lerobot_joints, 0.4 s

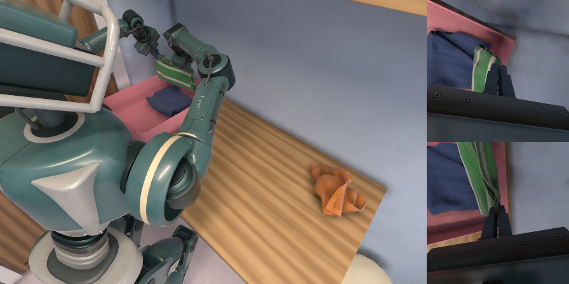R joints 104 -1 -105 52 -91 62 -24, 666 43 984, 53 13 -84, 84 -20 50, 4. L joints 88 27 -70 58 -115 78 106, 704 221 982, 50 -4 -86, 84 -20 50, 4. Torso joints 316. Base. Camera -165 -384 1475, 65 23 -72, 36 -93 2
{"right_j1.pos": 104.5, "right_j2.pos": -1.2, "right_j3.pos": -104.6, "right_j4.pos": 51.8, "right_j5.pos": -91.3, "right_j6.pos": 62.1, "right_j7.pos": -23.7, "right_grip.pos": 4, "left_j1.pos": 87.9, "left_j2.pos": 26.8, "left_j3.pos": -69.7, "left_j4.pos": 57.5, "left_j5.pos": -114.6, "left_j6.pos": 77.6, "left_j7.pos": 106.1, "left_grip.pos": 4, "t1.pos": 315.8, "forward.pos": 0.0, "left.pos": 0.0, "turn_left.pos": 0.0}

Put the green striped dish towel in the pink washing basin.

{"right_j1.pos": 103.2, "right_j2.pos": -2.1, "right_j3.pos": -104.8, "right_j4.pos": 49.4, "right_j5.pos": -91.4, "right_j6.pos": 61.5, "right_j7.pos": -25.1, "right_grip.pos": 3, "left_j1.pos": 87.6, "left_j2.pos": 25.3, "left_j3.pos": -70.0, "left_j4.pos": 54.7, "left_j5.pos": -114.9, "left_j6.pos": 76.2, "left_j7.pos": 105.0, "left_grip.pos": 2, "t1.pos": 315.8, "forward.pos": 0.2, "left.pos": 0.0, "turn_left.pos": 0.0}
